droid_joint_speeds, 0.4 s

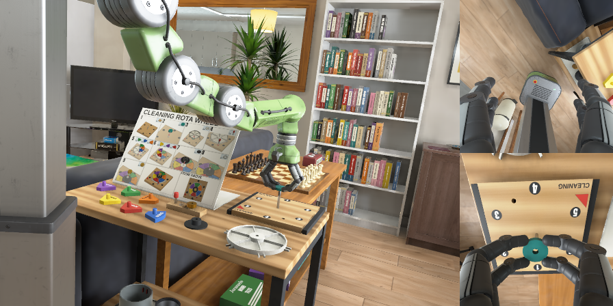R joints 47 29 30 34 142 115 37, 459 -603 79, 0 0 -100, 53 85 0, 18, tips 19 -18 130, 18 16 130, -18 15 130, -18 -18 130. L joints 4 -42 91 67 112 157 -141, 409 221 191, 0 1 -100, 37 -93 0, 126, tips 18 74 147, 18 -74 147, -18 -74 147, -18 74 147. Torso joints 760. Base. Camera -670 -316 422, 97 -10 -20, -9 -99 9

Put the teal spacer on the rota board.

[-0.01, 0.06, -0.08, -0.03, 0.04, -0.08, 0.05, 0.97, 0.000, 0.000, 0.000, 0.000, 0.000, 0.000, 0.000, 0.000, 0.000, 0.000, 0.000, 0.000, 0.00, 0.00, 0.00, 0.00, 0.00, 0.00, 0.00, 0.00, 0.000, 0.000, 0.000, 0.000, 0.000, 0.000, 0.000, 0.000, 0.000, 0.000, 0.000, 0.000, 0.000, 0.000, 0.000, 0.000]
